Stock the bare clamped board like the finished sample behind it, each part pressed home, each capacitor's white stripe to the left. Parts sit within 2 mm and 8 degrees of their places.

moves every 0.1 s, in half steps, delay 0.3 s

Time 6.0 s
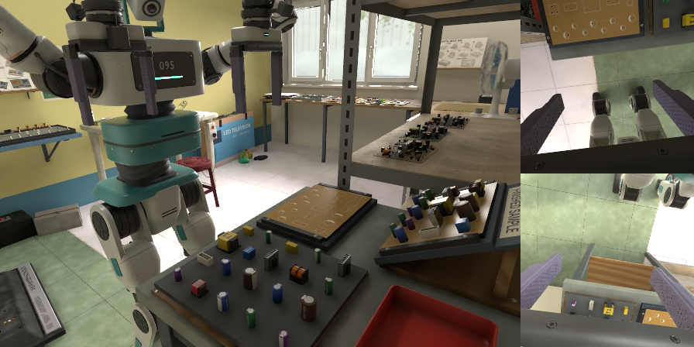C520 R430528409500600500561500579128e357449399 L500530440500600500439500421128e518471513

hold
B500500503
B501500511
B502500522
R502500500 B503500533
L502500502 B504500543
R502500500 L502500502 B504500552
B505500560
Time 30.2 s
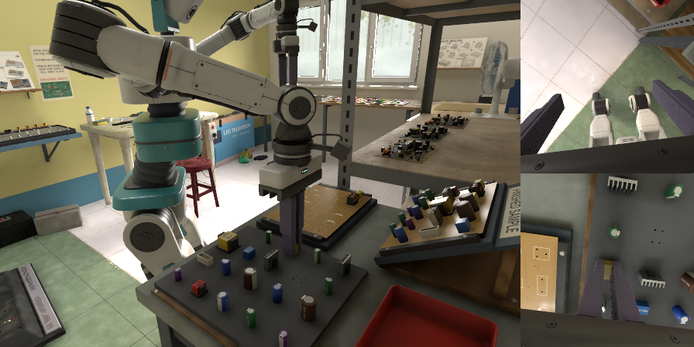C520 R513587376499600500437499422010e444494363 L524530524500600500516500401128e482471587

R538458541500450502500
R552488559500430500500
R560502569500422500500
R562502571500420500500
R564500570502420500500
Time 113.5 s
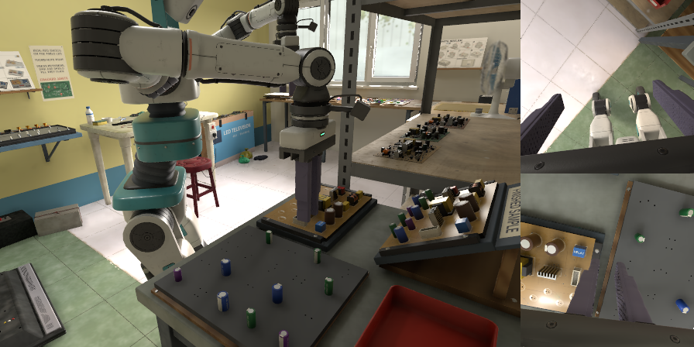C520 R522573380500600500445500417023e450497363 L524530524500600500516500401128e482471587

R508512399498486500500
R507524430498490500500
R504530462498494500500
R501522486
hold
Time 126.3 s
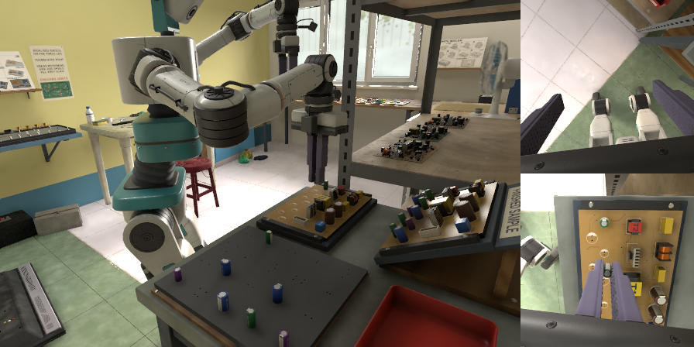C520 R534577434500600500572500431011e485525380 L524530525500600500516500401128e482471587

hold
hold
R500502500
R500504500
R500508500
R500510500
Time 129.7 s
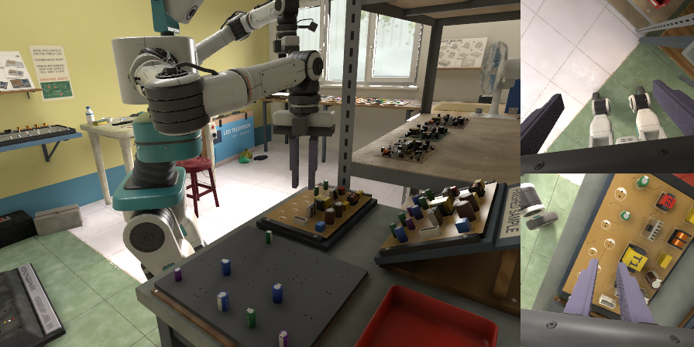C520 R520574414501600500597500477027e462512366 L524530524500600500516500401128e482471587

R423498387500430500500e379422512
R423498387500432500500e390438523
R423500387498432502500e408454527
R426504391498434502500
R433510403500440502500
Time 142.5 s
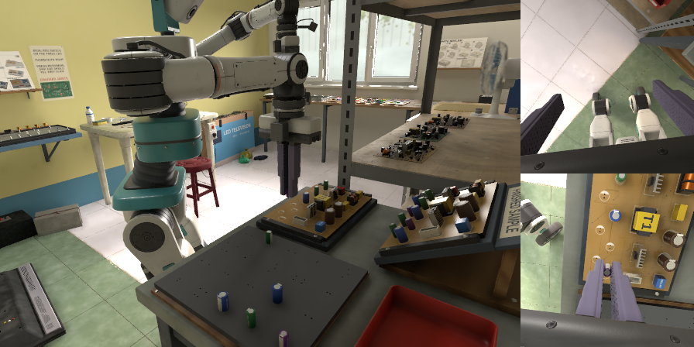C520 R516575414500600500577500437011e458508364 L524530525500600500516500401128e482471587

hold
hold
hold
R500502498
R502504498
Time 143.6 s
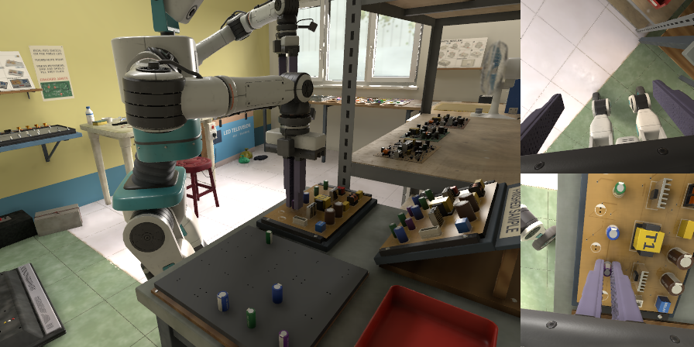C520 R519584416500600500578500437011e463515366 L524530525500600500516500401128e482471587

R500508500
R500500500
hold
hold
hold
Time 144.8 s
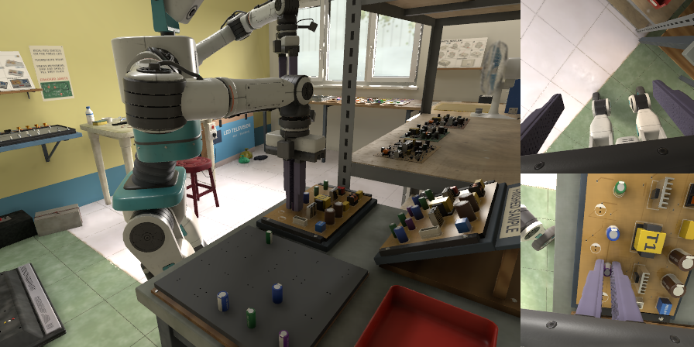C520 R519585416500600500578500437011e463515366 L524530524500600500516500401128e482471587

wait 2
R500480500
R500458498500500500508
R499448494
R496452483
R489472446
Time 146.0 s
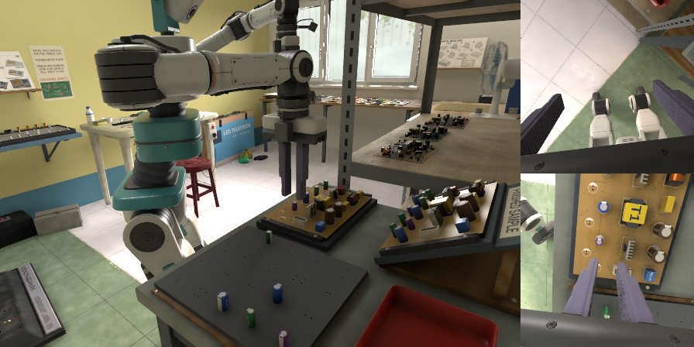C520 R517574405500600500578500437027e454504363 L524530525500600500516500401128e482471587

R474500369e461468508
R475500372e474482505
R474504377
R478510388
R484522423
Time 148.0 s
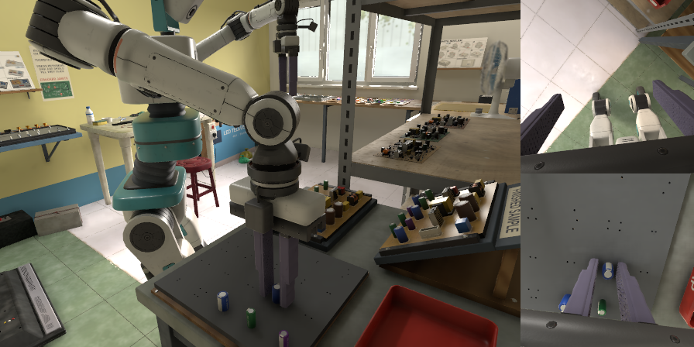C520 R505587344500600500577500437027e438491364 L524530524500600500516500401128e482471587

hold
hold
hold
hold
hold
hold
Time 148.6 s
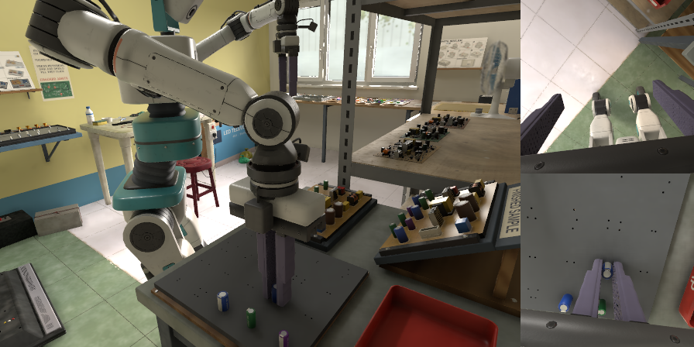C520 R505587344500600500577500437014e438491364 L524530525500600500516500401128e482471587

R500480500
R501456504
R504438519
R504434538
R507456569e487492503
R509484598
R512500613
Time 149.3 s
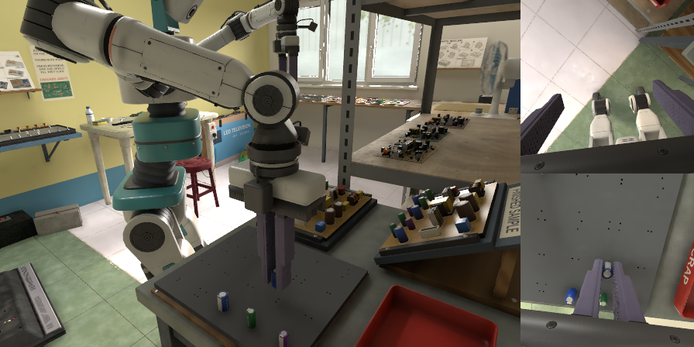C520 R505578346500600500578499437014e436488364 L524530524500600500516500401128e482471587

R511502615
R511502617
R511502617
R511500617
R512502611
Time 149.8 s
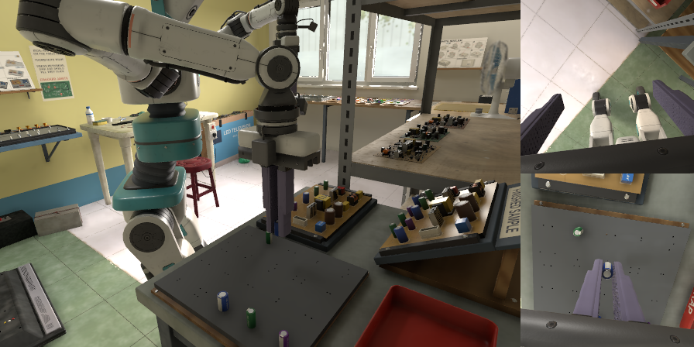C520 R508573375500600499578499437014e436487365 L524530525500600500516500401128e482471587

R509518590
R506532565
R504542536502500500500
R501544513
R500528500
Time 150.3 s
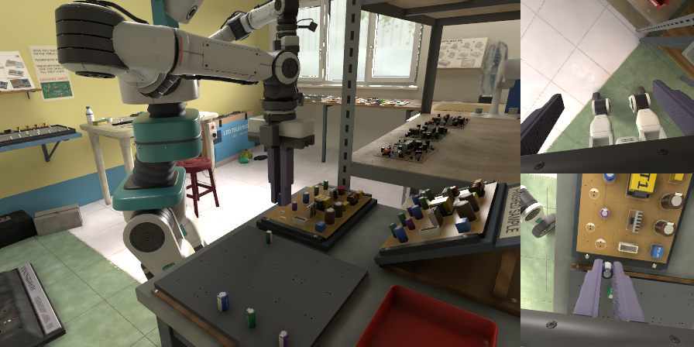C520 R510574402500600499578499437014e447496363 L524530525500600500516500401128e482471587

hold
hold
hold
R502502500
R502504500
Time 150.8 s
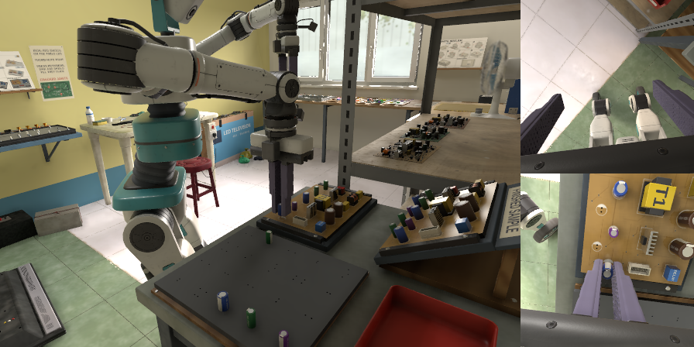C520 R510583406500600500578500437014e451500363 L524530524500600500516500401128e482471587

R500508500
R500510500
R500516500
R500520500
R500520500
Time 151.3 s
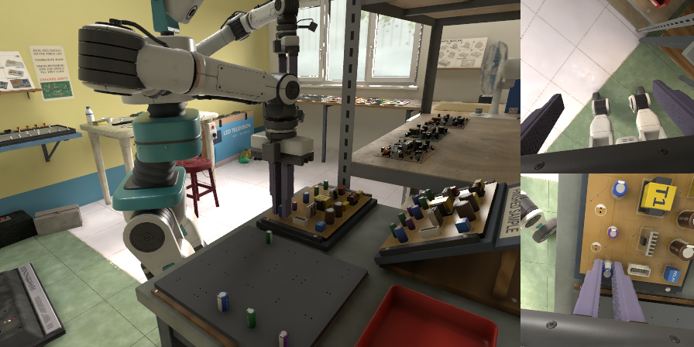C520 R511584406500600500578500437014e451501363 L524530525500600500516500401128e482471587

hold
R500508500
R498500500
R498498500
hold
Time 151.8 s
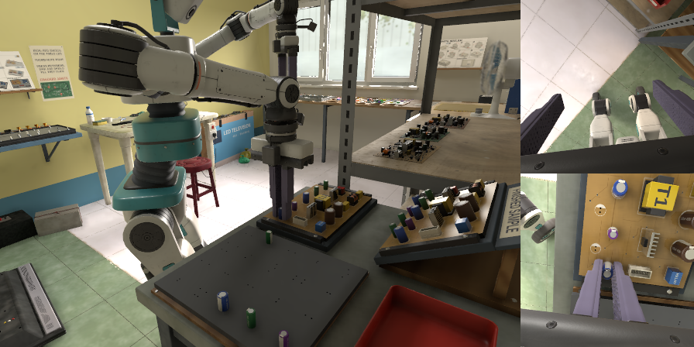C520 R511585406500600500577500437014e451501363 L523530525500600500516500401128e482471587

hold
hold
R500498500500500500510
R500498500500500500508
hold
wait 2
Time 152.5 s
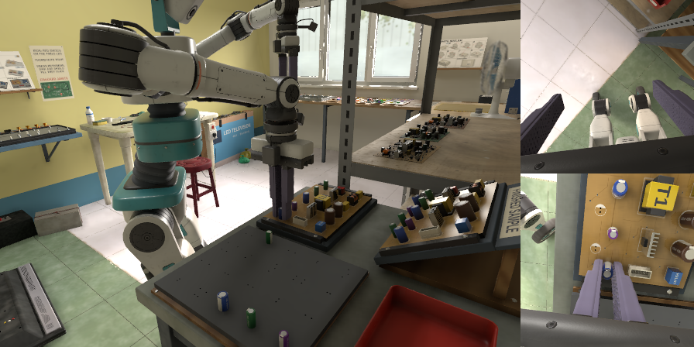C520 R511585406500600500578500437014e451501363 L524530524500600500516500401128e482471587

R500500500
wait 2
R500478500
R500458500500500500505
R499450496500498500500
R494452482500494502500
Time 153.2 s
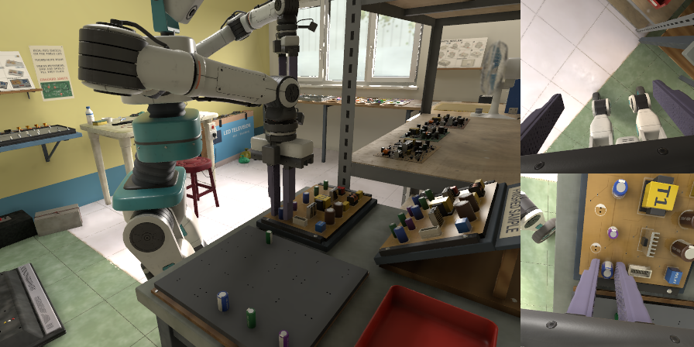C520 R511584406500600500578500437022e451501363 L524530524500600500516500401128e482471587

R480470451500484502500e456458503
R468490421500472500500e433440508
R459500399502464500500e419436513
R454500385500460500500e422446518
R453500381500460500500
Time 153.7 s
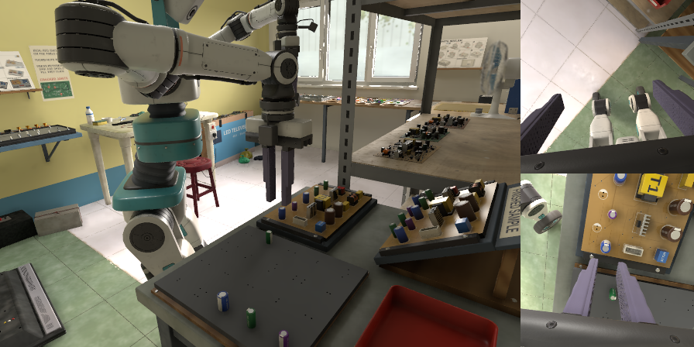C520 R508574399499600500583500444027e445495363 L524530525500600500516500401128e482471587

R452500383500458500500
R452500383500458500500
R452500383498458502500
R455504388498460502500
R461510399498464500500
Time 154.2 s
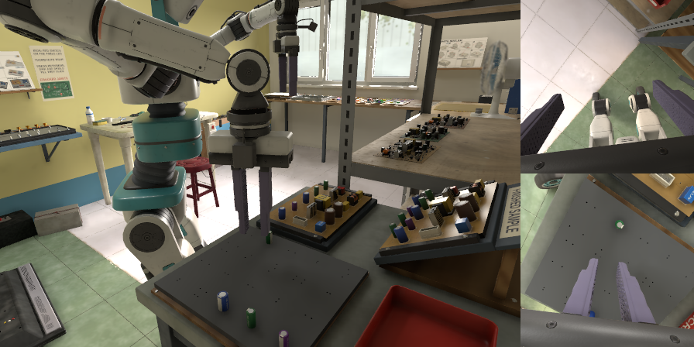C520 R494574364500600501598500482027e423481368 L524530525500600500516500401128e482471587

R472522430498474500500
R484530462498484502500e504518493
R495522485
hold
hold
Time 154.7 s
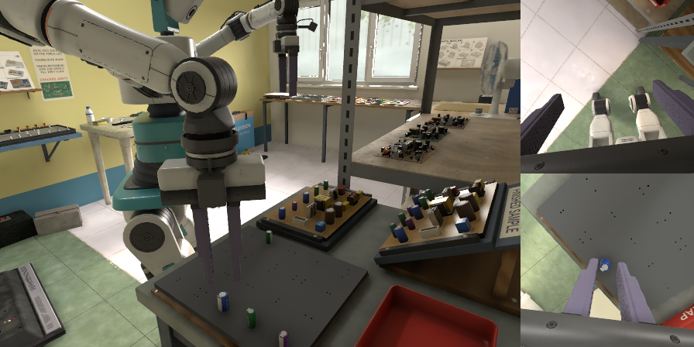C520 R485578341500600500600500510027e420484368 L524530524500600500516500401128e482471587

hold
R500520500
R500540500
R502538500
R500526500
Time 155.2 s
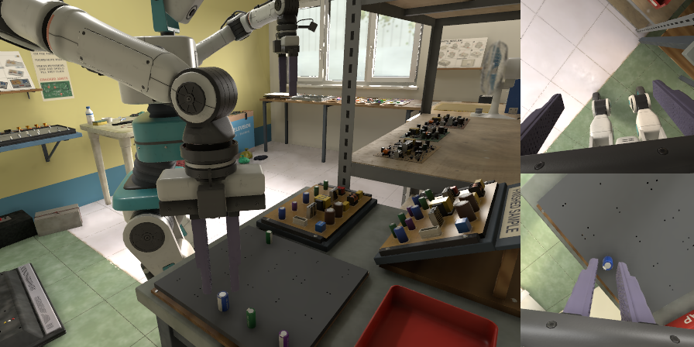C520 R485579341500600500599500510027e421484368 L524530525500600500516500401128e482471587

R500514500
hold
hold
R500500500500500500473
hold
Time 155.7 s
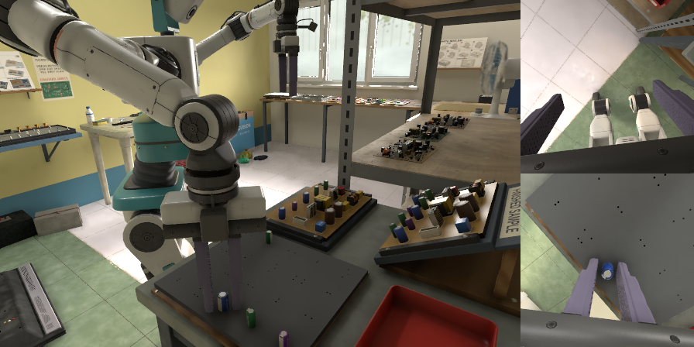C520 R485587341500600500599500510027e423486367 L524530525500600500516500401128e482471587

hold
hold
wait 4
R500478500
R500456502
R504440511500508500500
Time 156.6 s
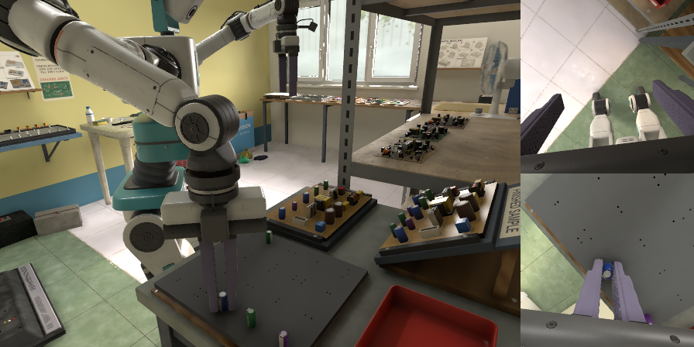C520 R485587341500600500599500510014e423486367 L524530525500600500516500401128e482471587

R511434525500522500500
R527458555502548500500
R541486583502572500500
R548500597500584500500
R551502602500590498500
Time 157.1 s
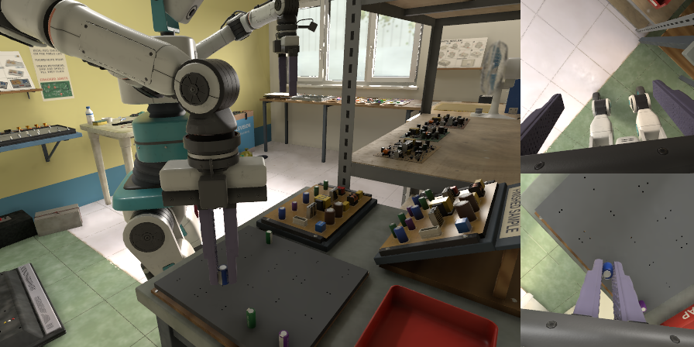C520 R486575343500600499600500502014e420482369 L524530524500600500516500401128e482471587

R549500601500590498500
R547500601500588498500
R548502599500588498500
R550502599502590498500
R550500599502590498500
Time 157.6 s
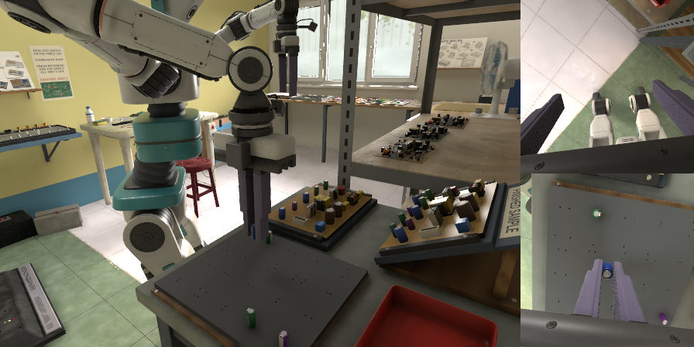C520 R500573372499600499568500426014e432479368 L524530525500600500516500401128e482471587

R548500599500588500500
R546500596500586500500
R547502594500586498500
R547502594500588498500e596658519
R549500601500590500500e612640548
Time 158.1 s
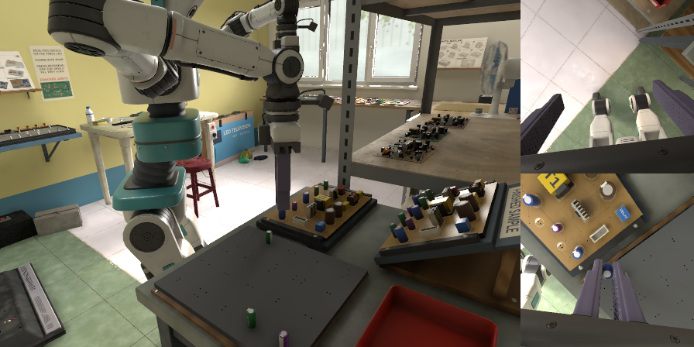C520 R512573397499600499499499400014e446489364 L524530525500600500516500401128e482471587

R554498608500592500500e615594563
R553502610500596500500e606544565
R550504605500592500500e597504563
R541516585500574498500e570500553
R529530562500554498500
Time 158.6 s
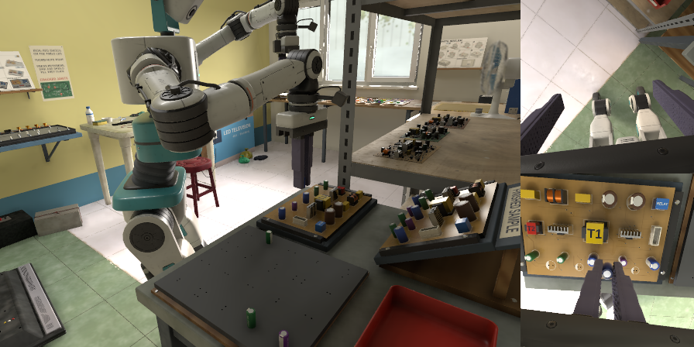C520 R525573424500600500425500434014e474525372 L524530524500600500516500401128e482471587

R515542532502532498500
R504544511
R500526502
R500508500
hold
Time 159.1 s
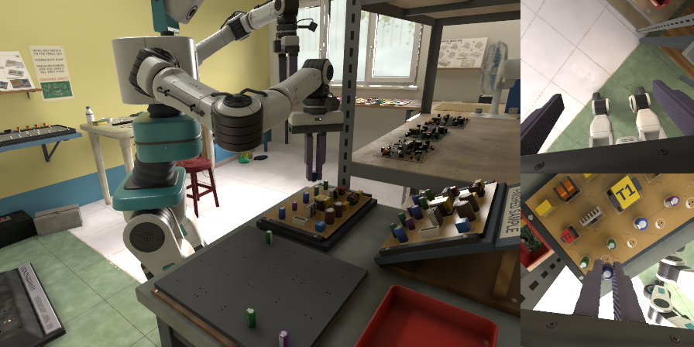C520 R535579444500600500401500489014e491529386 L524530525500600500516500401128e482471587

hold
R500502498
R502506498
R502508498
R500512500
R498518500
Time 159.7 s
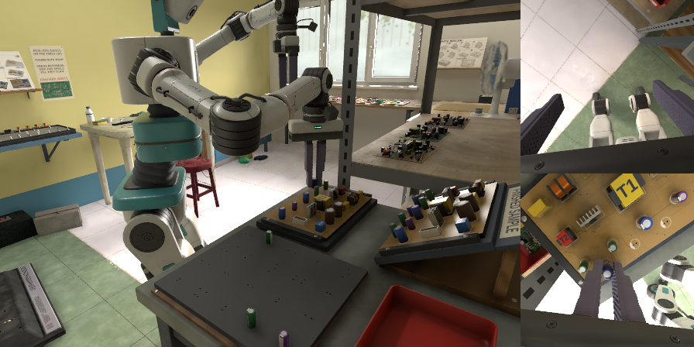C520 R535583444500600500401500490014e490530385 L524530525500600500516500401128e482471587

R498522500
R498518500
R498516500
R498510500500500502500
R498502500
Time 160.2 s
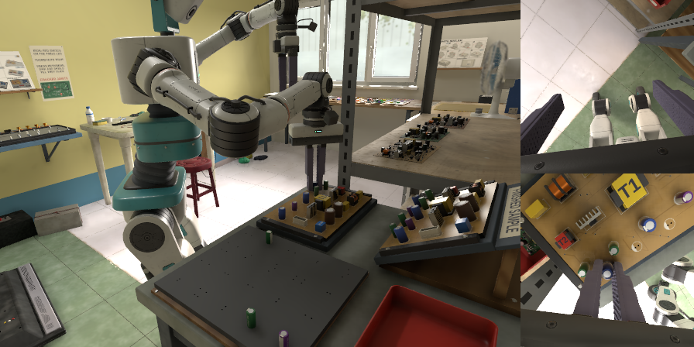C520 R535585444501600500401501490014e489531385 L524530525500600500516500401128e482471587

R498500500
hold
hold
R498500500500500502510
R498500500500500502508
hold
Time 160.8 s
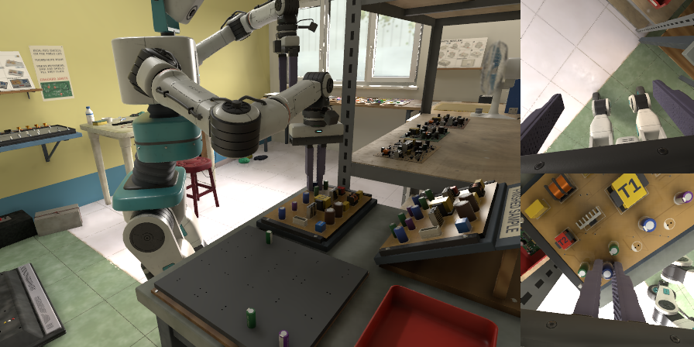C520 R535585444500600500401500490014e489531385 L524530525500600500516500401128e482471587

hold
hold
hold
hold
hold
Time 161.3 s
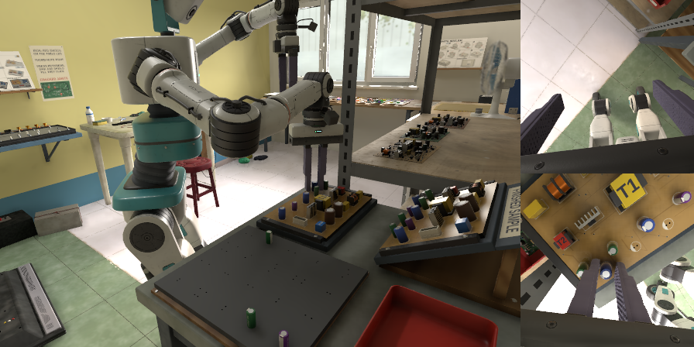C520 R535585444499600500401499490022e490531385 L524530524500600500516500401128e482471587

R502478500
R502456498
R499448494500502500500
R494452480500504500500e495468485
R485470446500510500500e466458458
R477490409500518500500e434462438
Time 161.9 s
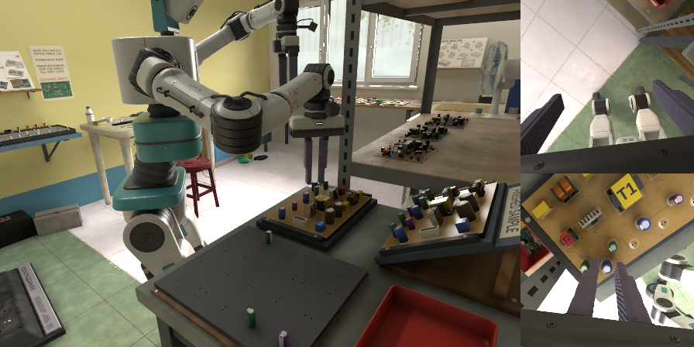C520 R535579444500600500401500490022e490529385 L524530525500600500516500401128e482471587

R471500381500522500500e409460431
R468500370500524500500
R466500365500526500500
R466500365500524500500
R467500364498524500500
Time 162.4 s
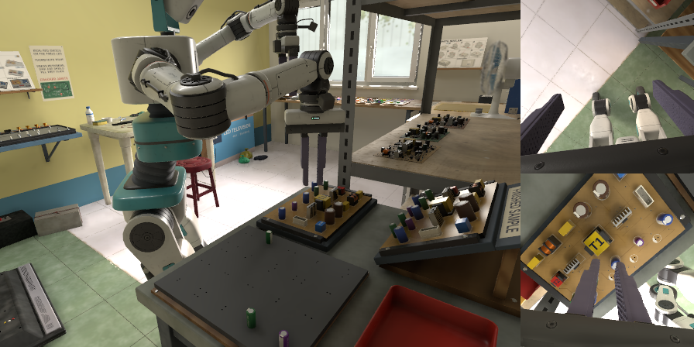C520 R530574421500600500400500505022e478519373 L524530524500600500516500401128e482471587

R467500364498526502500
R467500364500526502500
R467500364500526500500
R467498364498526500500
R466498365498524500500
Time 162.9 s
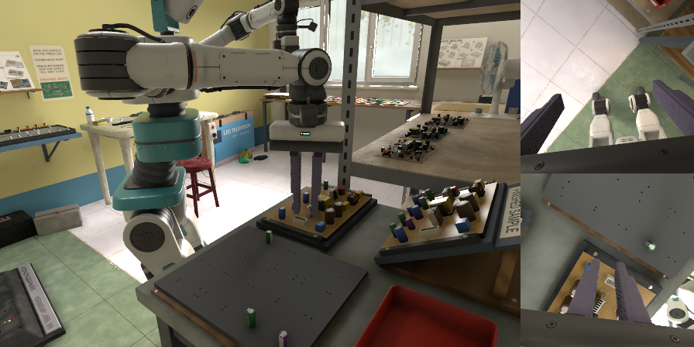C520 R520574384500600500404500528022e451503363 L524530525500600500516500401128e482471587

R466500365498524500500e479490502
R466502365498526502500e492502500
R469506372498524502500e509512498
R472512385498522500500
R481522420498516500500
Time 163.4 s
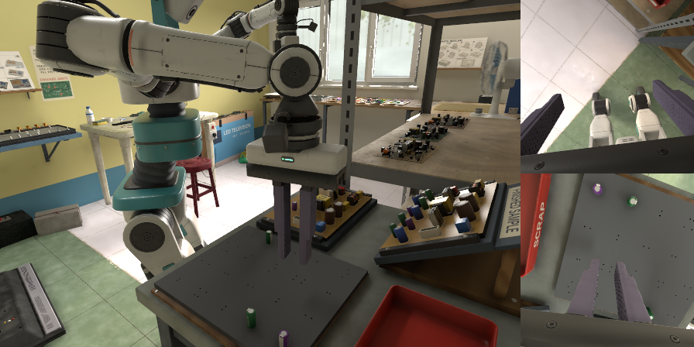C520 R511573346500600501414500551022e439494363 L524530525500600500516500401128e482471587

R489530457498508502500
R497522485
R501508496
hold
hold
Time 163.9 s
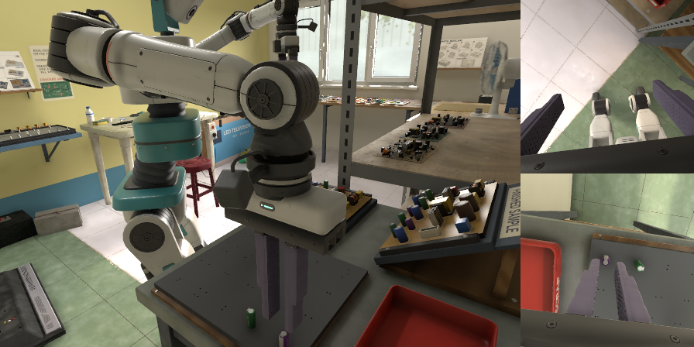C520 R506579324500600500422499563022e443498363 L524530524500600500516500401128e482471587

hold
hold
R500520500
R502540500
R502540500
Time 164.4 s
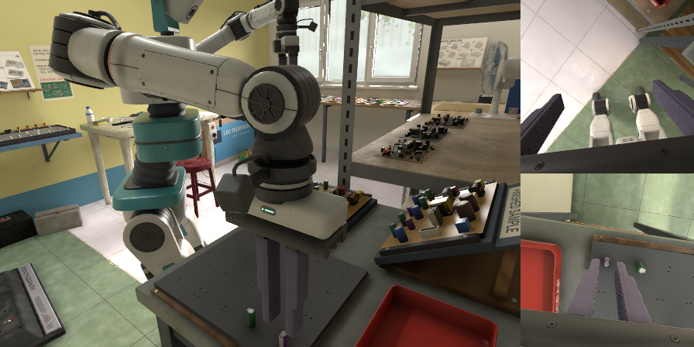C520 R506579324500600500422500563022e443498363 L524530525500600500516500401128e482471587

R500528500
hold
R500504500
hold
R500500500500500500478
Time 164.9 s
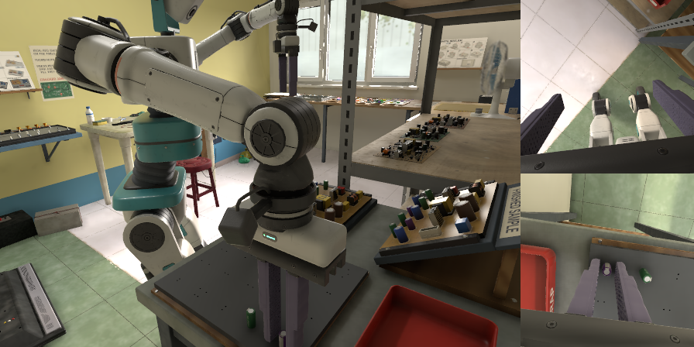C520 R506587324500600500422500563022e445499363 L524530524500600500516500401128e482471587

hold
hold
hold
hold
hold
